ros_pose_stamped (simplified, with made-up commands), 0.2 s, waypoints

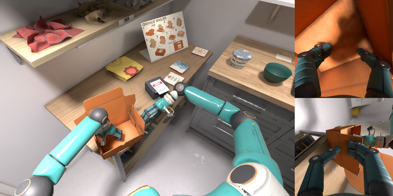R 476 -206 905, 1 84 -55, 0 55 84, 15, tips 0 -17 146, 12 15 146, -12 15 146. L 528 -25 820, 9 -8 -99, 57 82 -2, 67, tips 0 43 146, 12 -40 146, -12 -42 147. Base. Camera 105 20 1582, 55 -35 -76, -52 -86 2
right_pose: {position: {x: 0.4755, y: -0.2063, z: 0.9053}, orientation: {x: 0.004, y: 0.880, z: 0.474, w: 0.003}}
right_gripper: {position: 0.0152}
right_thumb: {thumb_x: 0.0000, thumb_y: -0.0169, thumb_z: 0.1456}
right_index: {index_x: 0.0115, index_y: 0.0154, index_z: 0.1463}
right_middle: {middle_x: -0.0115, middle_y: 0.0154, middle_z: 0.1460}
left_pose: {position: {x: 0.5283, y: -0.0250, z: 0.8203}, orientation: {x: 0.296, y: 0.953, z: -0.027, w: 0.056}}
left_gripper: {position: 0.0671}
left_thumb: {thumb_x: 0.0000, thumb_y: 0.0433, thumb_z: 0.1456}
left_index: {index_x: 0.0115, index_y: -0.0396, index_z: 0.1463}
left_middle: {middle_x: -0.0115, middle_y: -0.0421, middle_z: 0.1467}
base: {forward: 0.0000, left: 0.0000, turn_left: 0.000}

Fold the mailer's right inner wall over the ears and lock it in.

right_pose: {position: {x: 0.4781, y: -0.1837, z: 0.9085}, orientation: {x: 0.004, y: 0.902, z: 0.431, w: 0.002}}
right_gripper: {position: 0.0160}
right_thumb: {thumb_x: 0.0000, thumb_y: -0.0176, thumb_z: 0.1451}
right_index: {index_x: 0.0115, index_y: 0.0160, index_z: 0.1461}
right_middle: {middle_x: -0.0115, middle_y: 0.0158, middle_z: 0.1462}
left_pose: {position: {x: 0.5277, y: -0.0246, z: 0.8081}, orientation: {x: 0.293, y: 0.954, z: -0.025, w: 0.056}}
left_gripper: {position: 0.0793}
left_thumb: {thumb_x: 0.0000, thumb_y: 0.0465, thumb_z: 0.1462}
left_index: {index_x: 0.0115, index_y: -0.0557, index_z: 0.1482}
left_middle: {middle_x: -0.0115, middle_y: -0.0423, middle_z: 0.1468}
base: {forward: -0.0002, left: 0.0006, turn_left: -0.001}
